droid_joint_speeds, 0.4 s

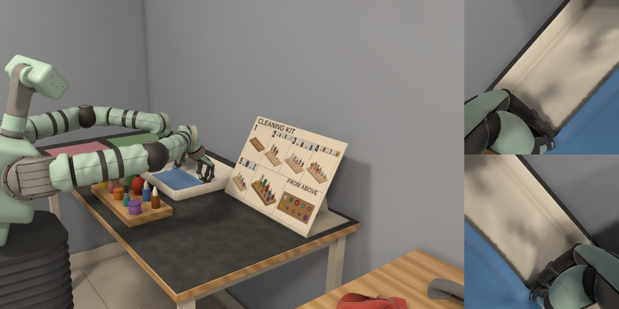R joints 107 39 -81 62 98 -79 73, 718 -88 826, -16 -1 -99, 99 1 -16, 0, tips 12 38 102, 18 43 105, 4 44 104. L joints 106 42 -81 65 97 -78 74, 718 109 826, -15 0 -99, -99 -1 15, 0, tips 11 -35 103, 18 -40 105, 3 -43 103. Torso joints 110. Base. Camera -93 -1449 1461, 54 78 -32, 82 -57 0

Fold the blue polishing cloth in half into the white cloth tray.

[0.00, 0.00, 0.00, 0.00, 0.00, 0.00, 0.00, 0.68, -0.008, -0.107, 0.039, 0.005, 0.093, 0.028, 0.000, 0.057, 0.014, 0.00, 0.00, 0.00, 0.00, 0.00, 0.00, 0.00, 0.68, -0.009, 0.104, 0.039, 0.010, -0.103, 0.032, 0.001, -0.057, 0.013, 0.000, 0.000, 0.000, 0.000]
